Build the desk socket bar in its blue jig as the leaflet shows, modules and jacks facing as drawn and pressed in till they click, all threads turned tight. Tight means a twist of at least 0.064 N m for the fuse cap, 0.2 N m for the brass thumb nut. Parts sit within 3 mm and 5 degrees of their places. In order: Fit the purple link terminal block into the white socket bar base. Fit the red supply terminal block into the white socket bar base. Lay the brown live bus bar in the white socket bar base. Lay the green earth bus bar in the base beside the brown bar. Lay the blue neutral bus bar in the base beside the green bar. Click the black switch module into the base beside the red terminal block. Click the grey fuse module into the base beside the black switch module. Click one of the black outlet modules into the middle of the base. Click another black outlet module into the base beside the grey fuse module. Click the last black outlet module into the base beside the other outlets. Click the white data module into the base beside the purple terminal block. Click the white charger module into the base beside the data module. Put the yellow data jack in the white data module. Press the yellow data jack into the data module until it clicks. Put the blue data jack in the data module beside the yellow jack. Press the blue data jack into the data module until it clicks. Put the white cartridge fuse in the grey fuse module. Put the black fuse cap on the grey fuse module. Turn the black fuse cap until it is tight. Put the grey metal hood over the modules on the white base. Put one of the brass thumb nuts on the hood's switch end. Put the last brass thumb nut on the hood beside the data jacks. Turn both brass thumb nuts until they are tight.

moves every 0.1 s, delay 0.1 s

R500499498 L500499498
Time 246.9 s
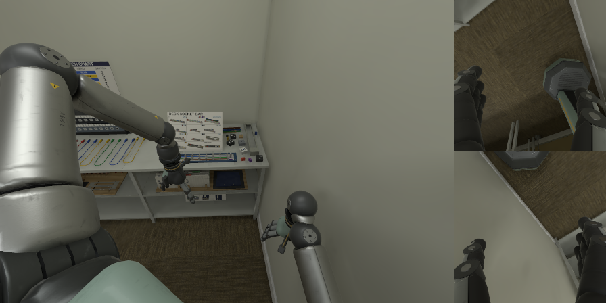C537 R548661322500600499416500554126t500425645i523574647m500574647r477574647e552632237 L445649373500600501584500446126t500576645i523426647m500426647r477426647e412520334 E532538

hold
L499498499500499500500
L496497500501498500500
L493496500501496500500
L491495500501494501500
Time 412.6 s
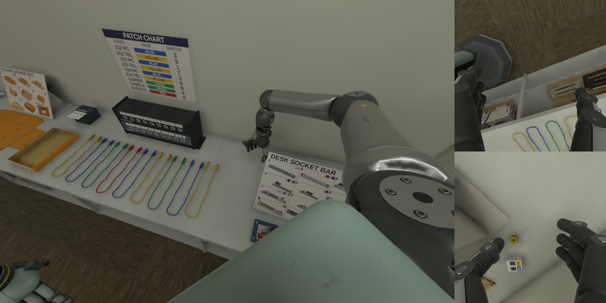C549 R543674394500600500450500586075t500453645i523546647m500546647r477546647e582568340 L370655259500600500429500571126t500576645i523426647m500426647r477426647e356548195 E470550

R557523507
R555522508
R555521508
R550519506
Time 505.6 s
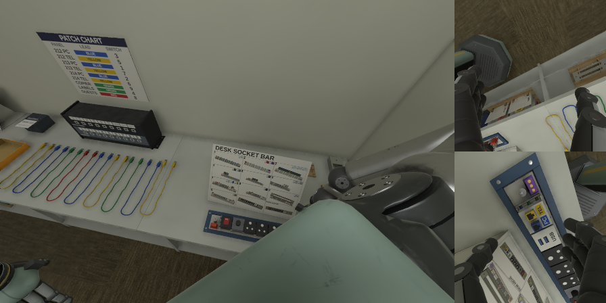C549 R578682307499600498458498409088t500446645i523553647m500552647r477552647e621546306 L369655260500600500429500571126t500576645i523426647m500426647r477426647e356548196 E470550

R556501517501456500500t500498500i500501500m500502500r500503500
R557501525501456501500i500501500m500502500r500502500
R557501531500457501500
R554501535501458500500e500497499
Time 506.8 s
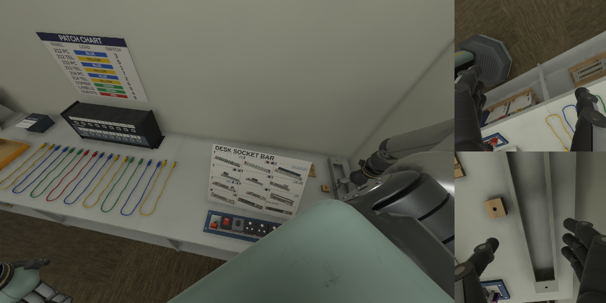C549 R643687349499600500598501479092t500444645i523554647m500554647r477554647e619552308 L369655260500600500429500571126t500576645i523426647m500426647r477426647e355548196 E470550

R505514503
hold
R500500499
hold
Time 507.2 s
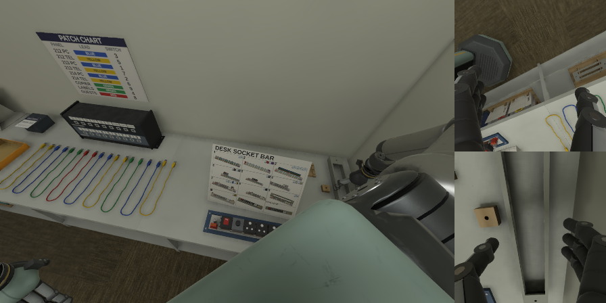C549 R644690350500600500598500480092t500444645i523554647m500554647r477554647e619556309 L369655260500600500429500571126t500576645i523426647m500426647r477426647e356548196 E470550

hold
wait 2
R499498498
hold
hold
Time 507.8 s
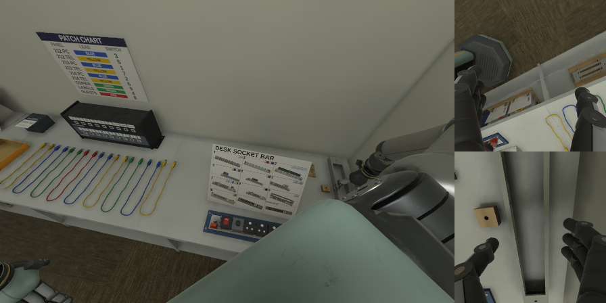C549 R644690350500600500598500480092t500444645i523554647m500554647r477554647e619556309 L369655260500600500429500571126t500576645i523426647m500426647r477426647e356548196 E470550

R500500499t500501500
R500505501t500504500i500497500m500496500r500497500
R500509502t500505500i500496500m500495500r500496500
R500512501i500496500r500495500
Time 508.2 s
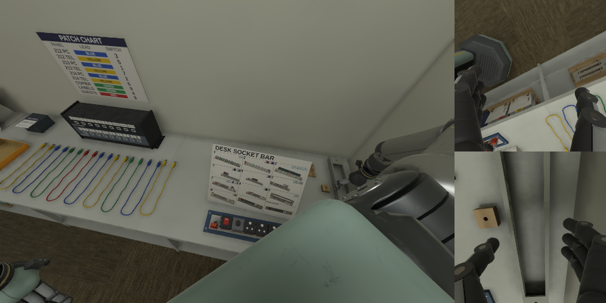C549 R644692350500600500598500480087t500447645i523552647m500552647r477552647e618559309 L369655260500600500429500571126t500576645i523426647m500426647r477426647e356548196 E470550

R500512500i500496500m500495500r500495500
R499511499i500496500m500495500r500495500
R500509499500500500500t500502500i500496500m500495500r500495500
R500506499i500495500m500495500r500495500
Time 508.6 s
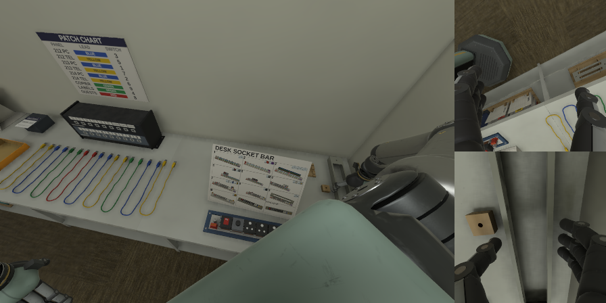C549 R644697351500600500598500480080t500449645i523548647m500546647r477547647e617564310 L369655260500600500429500571126t500576645i523426647m500426647r477426647e356548196 E470550

Rt500503500i500495500m500495500r500495500
Rt500504500i500495500m500495500r500495500
Rt500504500i500495500m500495500r500495500
Rt500504500i500495500m500495500r500495500
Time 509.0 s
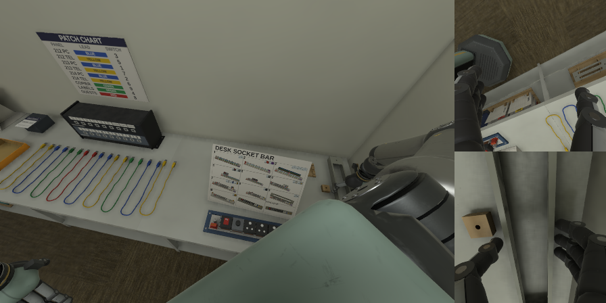C549 R644698351500600500598500480071t500452645i523542647m500541647r477541647e617565310 L369655260500600500429500571126t500576645i523426647m500426647r477426647e356548196 E470550

Rt500504500i500495500m500495500r500495500
Rt500504500i500495500m500495500r500495500
Rt500504500i500495500m500495500r500495500
Rt500504500i500495500m500495500r500495500
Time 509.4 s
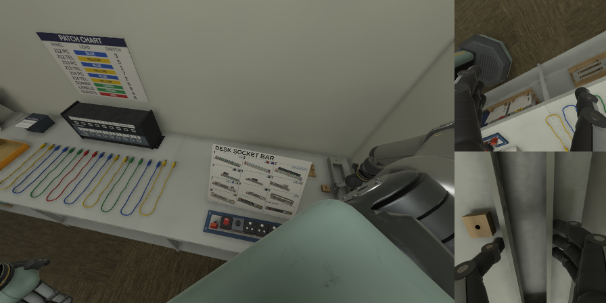C549 R644698351500600500598500480063t500455645i523536647m500536647r477536647e617565310 L369655260500600500429500571126t500576645i523426647m500426647r477426647e356548196 E470550

Rt500500499i500495500m500501500r500500499
Rt500505499i500498499m500498499r500498499
Rt500517498i500493499m500492499r500493499
R500496499t500528495i500488498m500486498r500487498
R500486499t500529494i500486498m500485498r500485498
R499475497500501500500t500529493i500484497m500484497r500484497
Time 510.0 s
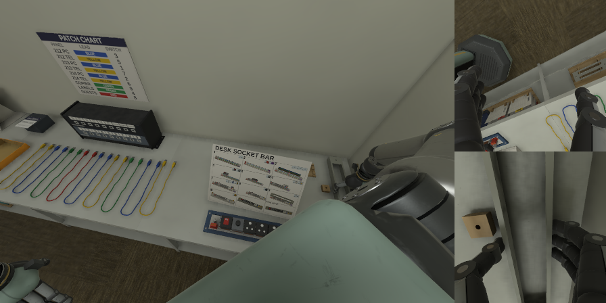C549 R644697351500600500598500480060t500458645i523536647m500536647r477536646e617563310 L369655260500600500429500571126t500576645i523426647m500426647r477426647e355548196 E470550

R493467488500505500500m500483497r500483497
R485465477500509500500t500528494
R476471465500514500500
R469481456500518500500
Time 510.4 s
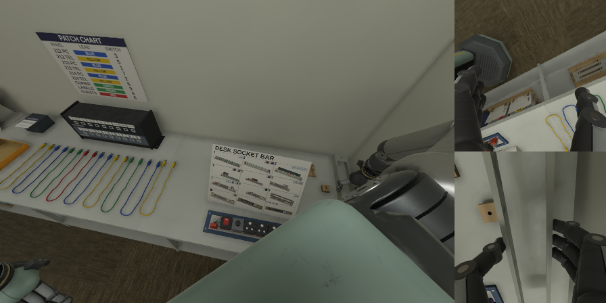C549 R639684344500600500595500470060t500458645i523536647m500536647r477536646e620544307 L369655260500600500429500571126t500576645i523426647m500426647r477426647e355548196 E470550

R465487453500520501500
R464489455500521501500e502476489
R462491459500522500500e502483490
R460493463500522500500e501488493
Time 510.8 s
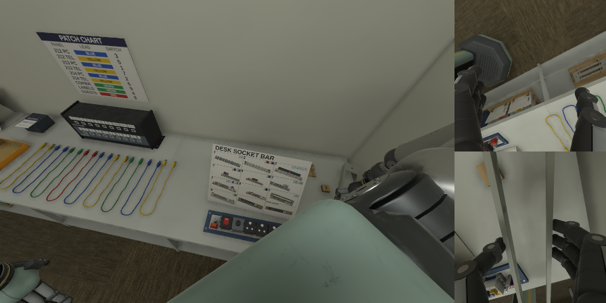C549 R622679324501600501579500439060t500458645i523536647m500536647r477536646e621533303 L369655260500600500429500571126t500576645i523426647m500426647r477426647e356548196 E470550

R459494466499523501500e501493495
R459495470499524501500
R456497473500525500500
R455498476500524500500
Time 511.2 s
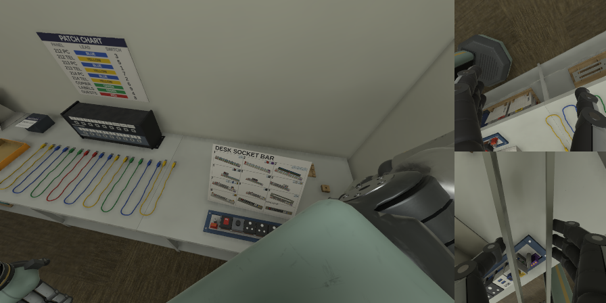C549 R603677311500600500552500415060t500458645i523536647m500536647r477536646e621532301 L369655260500600500429500571126t500576645i523426647m500426647r477426647e356548197 E470550

R454498480499524500500
R454499484499523500500
R449499489500520500500
R445499493500516500500
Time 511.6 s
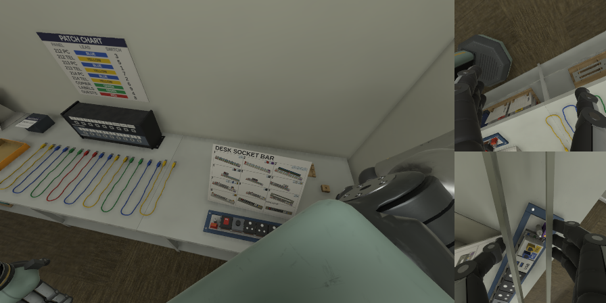C549 R586677304501600499524499403060t500458645i523536647m500536647r477536646e622539304 L369655260500600500429500571126t500576645i523426647m500426647r477426647e356548197 E470550

R443499498500514500500
R442500502500514500500
R443500506500514500500
R443500507500514500500
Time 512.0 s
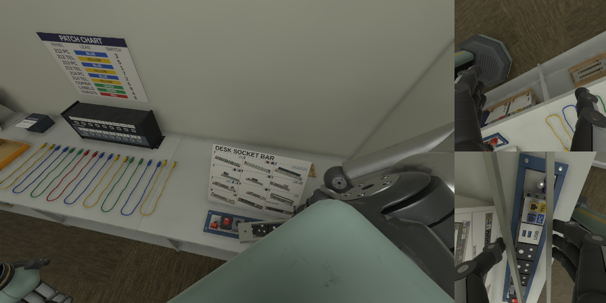C549 R560677304500600500502500400060t500458645i523536647m500536647r477536646e617559311 L369655260500600500429500571126t500576645i523426647m500426647r477426647e356548196 E470550

R446500507500513500500
R449501506500512500500e463550525
R465506504500509500500e468535518
R481511501500505500500
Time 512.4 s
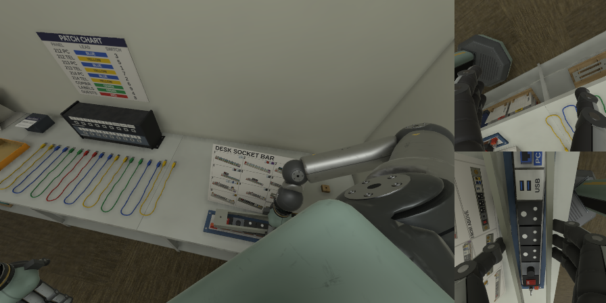C549 R537678308500600500483500401060t500458645i523536647m500536647r477536646e605579320 L369655260500600500429500571126t500576645i523426647m500426647r477426647e356548196 E470550

R494508499
R499502499500501500500
hold
hold
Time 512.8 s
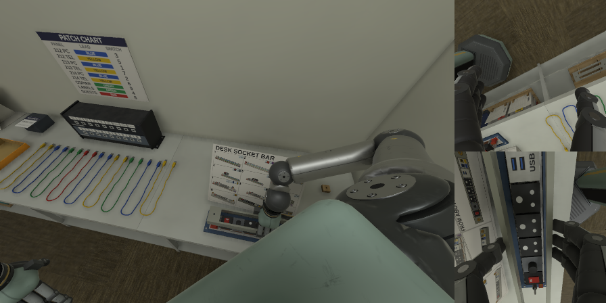C549 R534681308500600499480499402060t500458645i523536647m500536647r477536646e602581321 L369655260500600500429500571126t500576645i523426647m500426647r477426647e356548196 E470550

hold
hold
hold
R502500499
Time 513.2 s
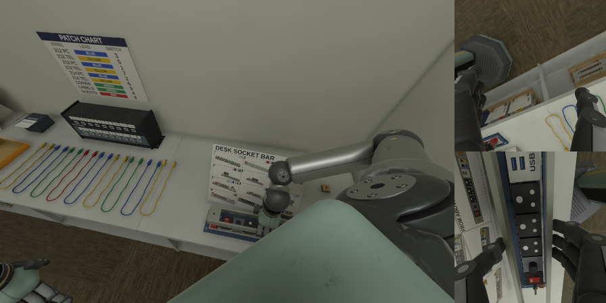C549 R534681308500600499480499402060t500458645i523536647m500536647r477536646e602581321 L369655260500600500429500571126t500576645i523426647m500426647r477426647e356548196 E470550

hold
R501499500
hold
hold
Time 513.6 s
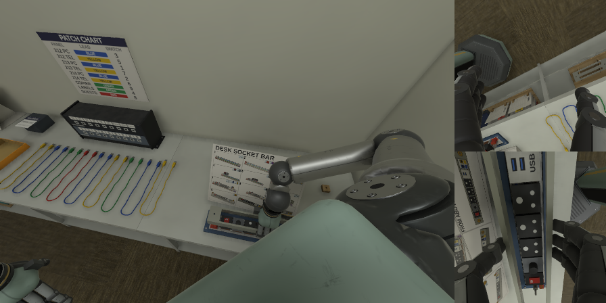C549 R535681308500600499480499402060t500458645i523536647m500536647r477536646e603581321 L369655260500600500429500571126t500576645i523426647m500426647r477426647e356548196 E470550

R501504498
R501509498500499501500
R502513498
R502516498
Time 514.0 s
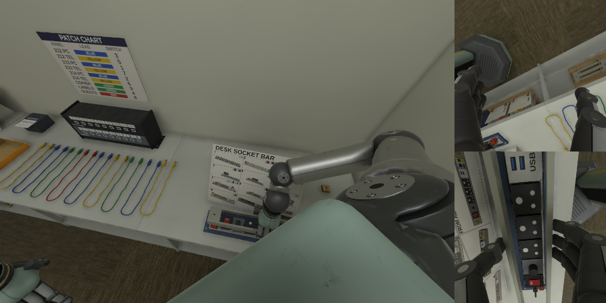C549 R535684308499600499481499402060t500458645i523536647m500536647r477536646e603582320 L369655260500600500429500571126t500576645i523426647m500426647r477426647e356548196 E470550

R501517499
R500515499
R500512499
R500508499
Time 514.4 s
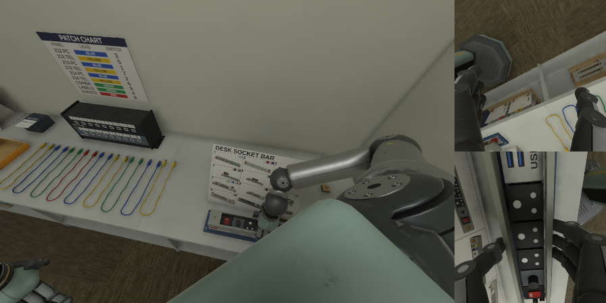C549 R535691308499600499481499402060t500458645i523536647m500536647r477536646e602585319 L369655260500600500429500571126t500576645i523426647m500426647r477426647e356548196 E470550

R501506499
R501505499
hold
R500500500
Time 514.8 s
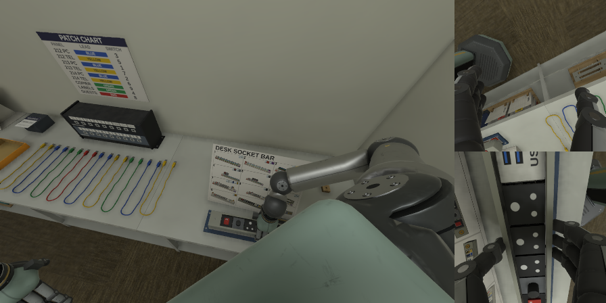C549 R535694308499600499481499402060t500458645i523536647m500536647r477536646e602586319 L369655260500600500429500571126t500576645i523426647m500426647r477426647e356548196 E470550

hold
hold
R500500499501500500500
R500502499
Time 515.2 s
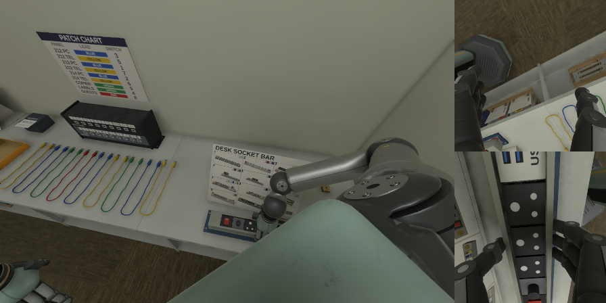C549 R535695308499600500481500402060t500458645i523536647m500536647r477536646e602587319 L369655260500600500429500571126t500576645i523426647m500426647r477426647e356548196 E470550

R501502498
R501502498
R502501498
R502500499
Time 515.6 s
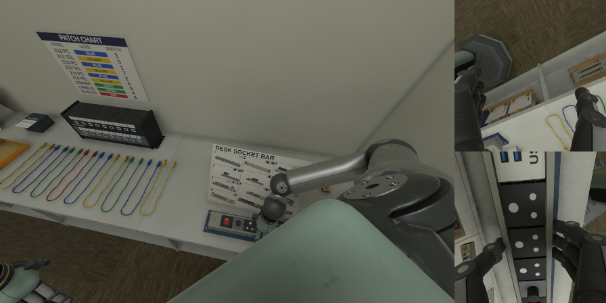C549 R535696308499600500481500402060t500458645i523536647m500536647r477536646e602587318 L369655260500600500429500571126t500576645i523426647m500426647r477426647e356548196 E470550

R501500501
R500500501
R499499500
R499499498
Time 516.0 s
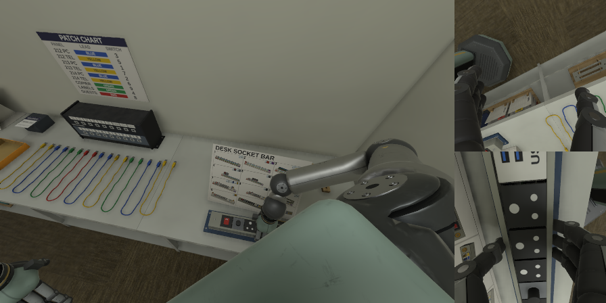C549 R535696308499600500481500402060t500458645i523536647m500536647r477536646e601587319 L369655260500600500429500571126t500576645i523426647m500426647r477426647e356548196 E470550

R501500497
R503501498
R502501500
R500500502
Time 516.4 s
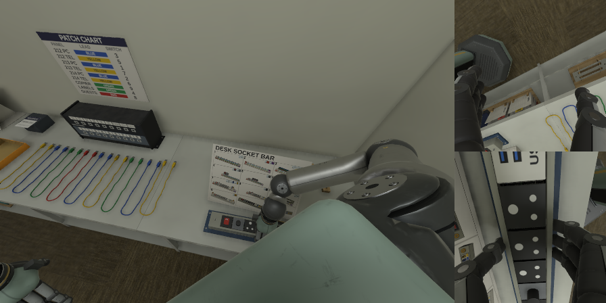C549 R535697308499600500481500402060t500458645i523536647m500536647r477535646e602587318 L369655260500600500429500571126t500576645i523426647m500426647r477426647e356548196 E470550

R499499501
R498499500
R499500499
R500501499
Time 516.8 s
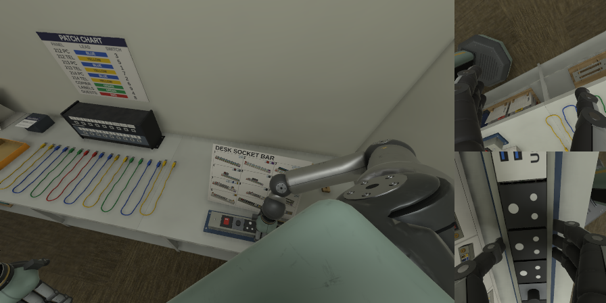C549 R535697308500600500480500402060t500458645i523536647m500536647r477535646e601588319 L369655260500600500429500571126t500576645i523426647m500426647r477426647e356548196 E470550

hold
R501500499
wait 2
R500501499t500514498i500492499m500491499r500492499
Rt500501500i500499500m500499500r500500501
Rt500499500i500501500m500501500r500501500
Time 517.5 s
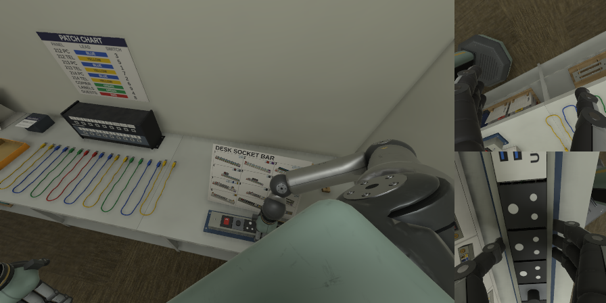C549 R535697308499600500480500402063t500456645i523536647m500536647r477537647e601588319 L369655260500600500429500571126t500576645i523426647m500426647r477426647e356548196 E470550

hold
Rt500500501i500501500m500501500r500501500
R501500499t500499500i500501500m500501500r500501500
Rt500496500i500506500m500506500r500506500
Rt500493500i500510500m500510500r500510500
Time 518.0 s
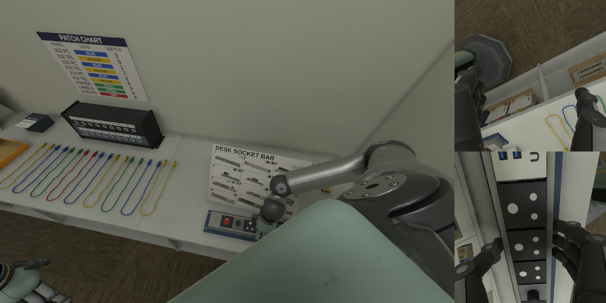C549 R535697308499600500481500402066t500454645i523538647m500538647r477538647e601588318 L369655260500600500429500571126t500576645i523426647m500426647r477426647e356548196 E470550

Rr500509500
Rt500497500
Rt500501500i500502500m500502500
hold
hold
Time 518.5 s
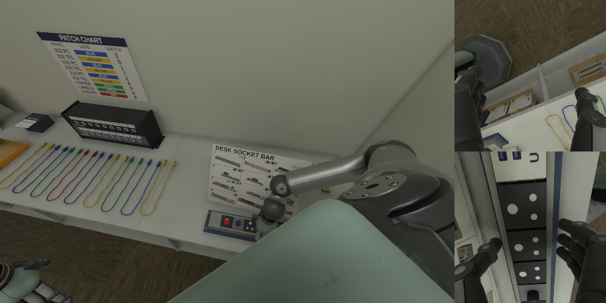C549 R535697308499600500481500402078t500451645i523547647m500547647r477547647e601588318 L369655260500600500429500571126t500576645i523426647m500426647r477426647e356548196 E470550

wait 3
R501492500
R501483500
R500475499
R500470499
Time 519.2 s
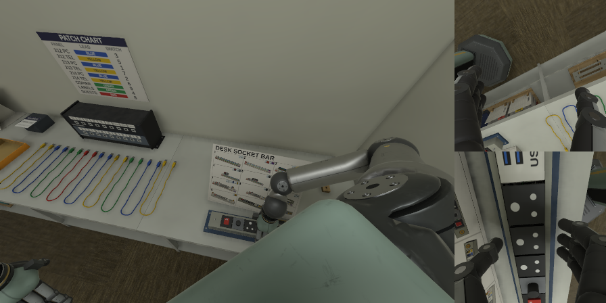C549 R535689308499600500481500402078t500451645i523547647m500547647r477547647e602585319 L369655260500600500429500571126t500576645i523426647m500426647r477426647e356548196 E470550

R501473500
R501481500
R500490499
hold
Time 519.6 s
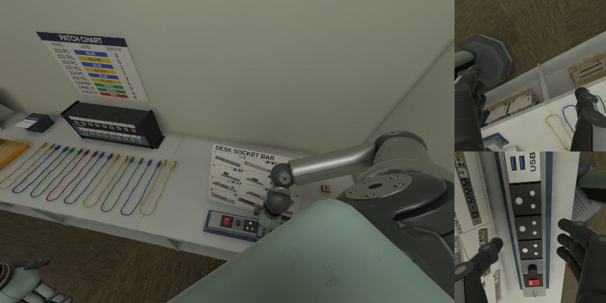C549 R535682308499600500480500402078t500451645i523547647m500547647r477547647e603581320 L369655260500600500429500571126t500576645i523426647m500426647r477426647e356548196 E470550

hold
hold
B503503500
B511511501
B521523502
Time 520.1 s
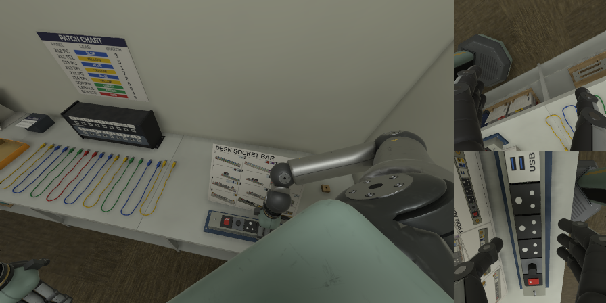C549 R534682308499600500481500402078t500451645i523547647m500547647r477547647e601582321 L369654260500600500429500571126t500576645i523426647m500426647r477426647e353548197 E470550

R496499501 B529533503
B535539503
B536540503
B533536503
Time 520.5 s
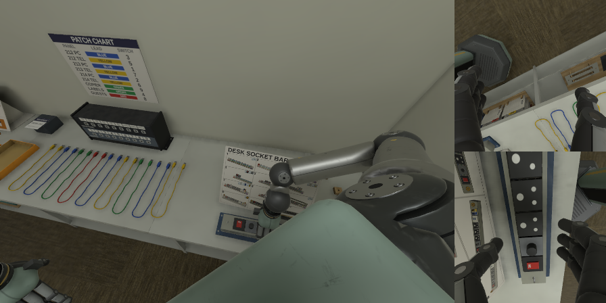C549 R534682308499600500481500402078t500451645i523547647m500547647r477547647e600582321 L369655260500600500429500571126t500576645i523426647m500426647r477426647e353548197 E470550

B526528502
B515516501
hold
hold
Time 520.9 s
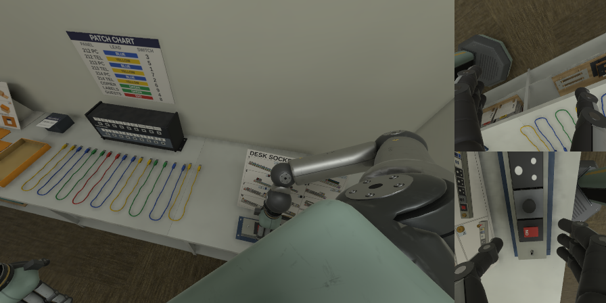C549 R537682307500600500480500402078t500451645i523547647m500547647r477547647e607581319 L371655259501600500430501571126t500576645i523426647m500426647r477426647e359548195 E470550

hold
hold
hold
hold
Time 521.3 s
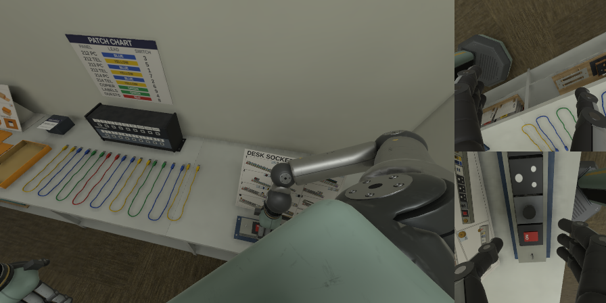C549 R534682308499600500481500402078t500451645i523547647m500547647r477547647e602582320 L369655260500600500429500571126t500576645i523426647m500426647r477426647e355548196 E470550

hold
hold
hold
hold
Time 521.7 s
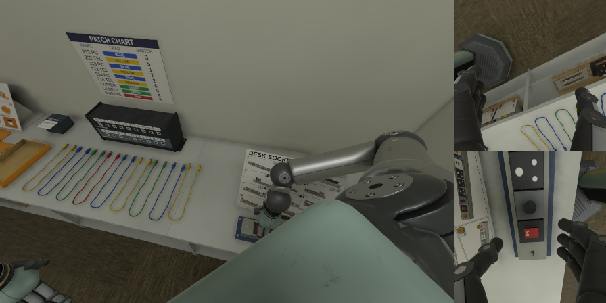C549 R535682308499600500481500402078t500451645i523547647m500547647r477547647e604581320 L370655260500600500429500571126t500576645i523426647m500426647r477426647e356548196 E470550

Rt500499500i500502500m500501500r500502500
Rt500494502i500510500m500506501r500513500
Rt500486502i500532496m500516501r500527498
Rt500478501i500547488m500523500r500539493
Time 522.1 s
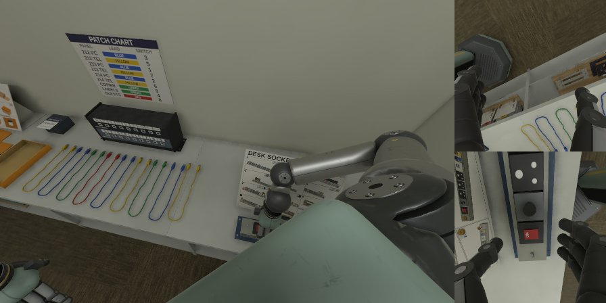C549 R535682308499600500481500402089t500446646i523557647m500553648r477558647e603582320 L369655260500600500429500571126t500576645i523426647m500426647r477426647e356548196 E470550

Rt500480500i500543484m500521499r500542484
Rt500486499i500524488r500528486
Rt500491498i500510492m500506499r500516490
Rt500496498i500507494r500508493
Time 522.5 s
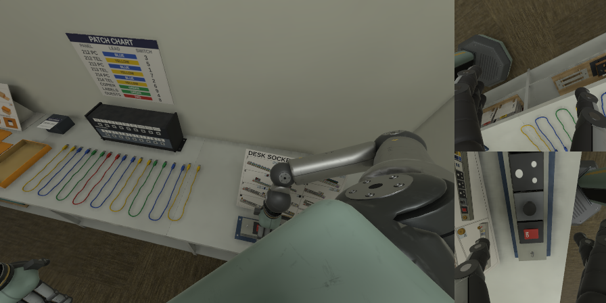C549 R535682308499600500481500402126t500427646i523597634m500573647r477596634e603581320 L369655260500600500429500571126t500576645i523426647m500426647r477426647e356548196 E470550

Rr500505496
R496499501500502500500t500502499i500505496m500497500
R486499505500508500500t500505500m500493500
R473499511500517500500t500509500m500490500
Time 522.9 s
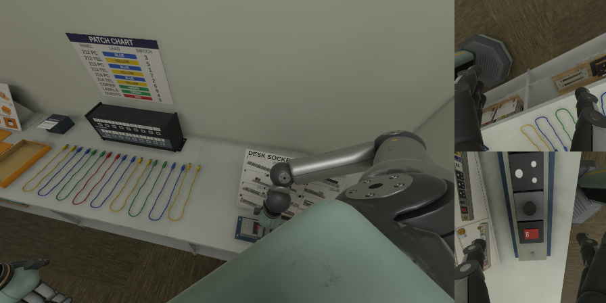C549 R533682309499600500478500403126t500426645i523602629m500572647r477603629e601584321 L369655260500600500429500571126t500576645i523426647m500426647r477426647e356548196 E470550

R459500517499526500500t500510500m500490500
R449499522499531500500t500510500m500490500e449517527
R444499523499534500500t500508500m500489500e440504534
R442498525500536500500t500507500m500489500e437493535
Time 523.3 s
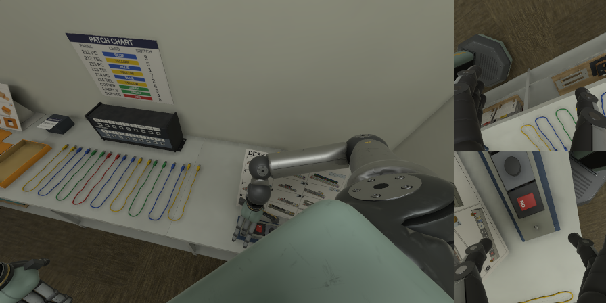C549 R514682317499600499442498419105t500437645i523603629m500560647r477603629e581590332 L369655260500600500429500571126t500576645i523426647m500426647r477426647e356548196 E470550

R444498526500537500500t500506500m500489500e439487530
R449498531500538500500t500506500m500489500e446485523
R457499539500538501500t500507499m500489500e459492513
R468500547500533501500t500508499m500488500e473497506
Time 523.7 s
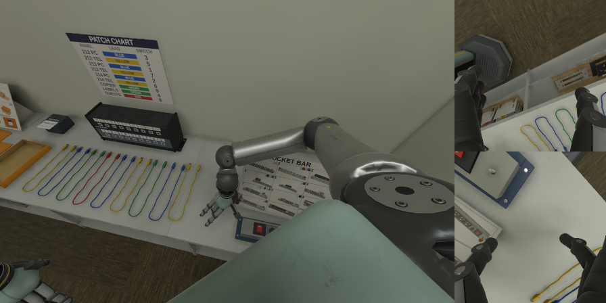C549 R491682330498600500407498463085t500444646i523603629m500547647r477603629e559586342 L370655260500600500429500571126t500576645i523426647m500426647r477426647e357548196 E470550

R483501554499523501500t500508499m500489500e483497504
R495502560500514501500t500509500m500495500e490494504
R506503562500511501500t500509500m500496500
R512502562500510501500t500509500
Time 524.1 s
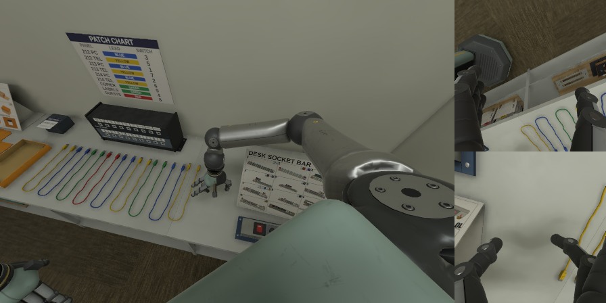C549 R485683355498600500400498494067t500452645i523603629m500537647r477603629e553583344 L370655259500600500429500571126t500576645i523426647m500426647r477426647e357548196 E470550

R515502560501509501500t500509500m500498500
R515502561501509500500t500501500m500496499
R516502562501510500500t500509499i500498502m500483496r500497503
R520503558501510501500t500502500i500500499m500499500r500500499
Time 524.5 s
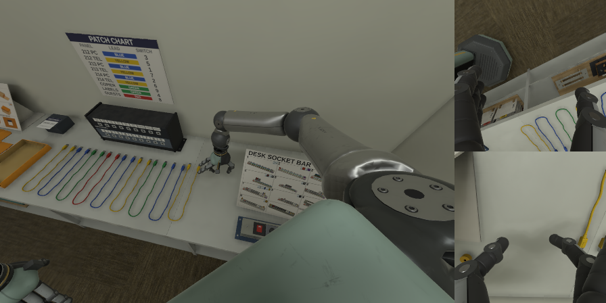C549 R490684382497600500400497509056t500460645i523603629m500534646r477603629e547581345 L370655259500600500429500571126t500576645i523426647m500426647r477426647e356548195 E470550

R532506549501509500500t500501500m500502501
R544507536501508500500t500502500m500509502r500501499
R555508516i500502498
R562509500t500502500i500502498m500502500r500502498
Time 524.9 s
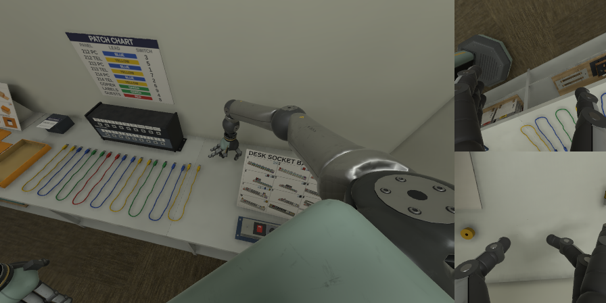C549 R509687400497600500402497521053t500463645i523599632m500534647r477600632e547581344 L370655259501600500429500571126t500576645i523426647m500426647r477426647e357548195 E470550

R561509490r500503497
R550510488
R529513492i500502498
R513514496
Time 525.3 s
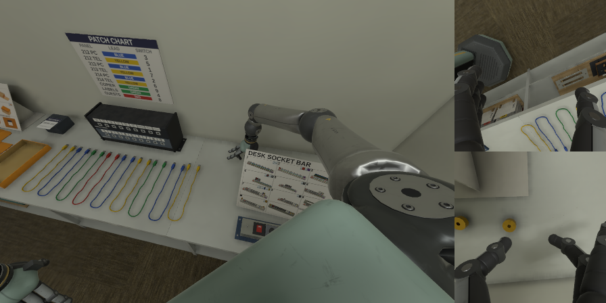C549 R528691397496600501402496521052t500464645i523598633m500534647r477600632e564582342 L369654259500600500429500571126t500576645i523426647m500426647r477426647e356548195 E470550

R503508498
Ri500503498
hold
Ri500504497
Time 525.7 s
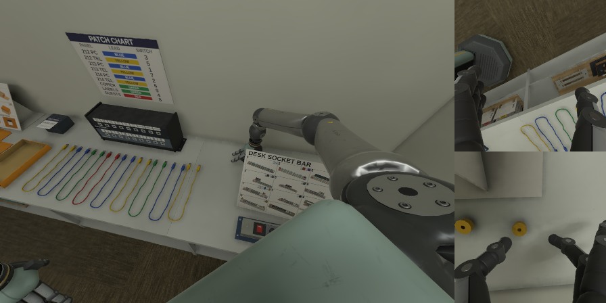C549 R531695397497600501402497521052t500464645i523598633m500534647r477600632e565583341 L370655259500600500429500571126t500576645i523426647m500426647r477426647e357548195 E470550

Ri500504496
hold
R500499499i500503497
hold
